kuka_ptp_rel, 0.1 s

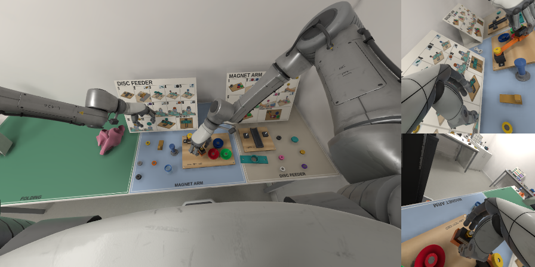R joints 93 38 -134 109 -10 15 63, 419 -35 91, 0 -1 -100, -50 87 -1, 40, tips 14 22 134, 26 78 135, 7 79 135, -11 44 69. L joints 87 69 -128 113 37 -3 44, 576 239 132, 0 -1 -100, -51 86 -1, 41, tips 14 -22 134, 25 -79 136, 7 -80 135, -11 -43 71. Torso joints 808. Base. Head -5 57. Camera 126 -5 693, 54 -5 -84, -9 -100 0

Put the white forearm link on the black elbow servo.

R: PTP_REL {A1 0.52, A2 0.21, A3 -0.04, A4 0.39, A5 0.04, A6 0.10, A7 0.20}
R: GRIP(39.8)
L: GRIP(41.2)
